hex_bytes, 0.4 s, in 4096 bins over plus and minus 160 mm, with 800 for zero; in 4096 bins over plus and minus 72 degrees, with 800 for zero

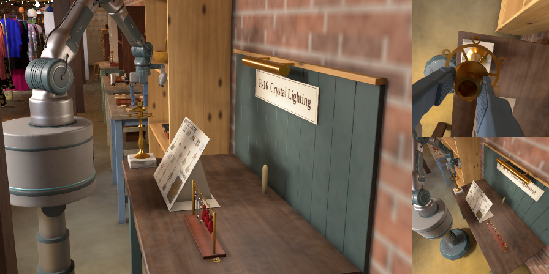R -289 384 2194, 0 100 0, 100 0 8, 38. Base. Camera 681, 0 24 97, 100 0 0

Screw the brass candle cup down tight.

8AE7C18048028022CB951800800800
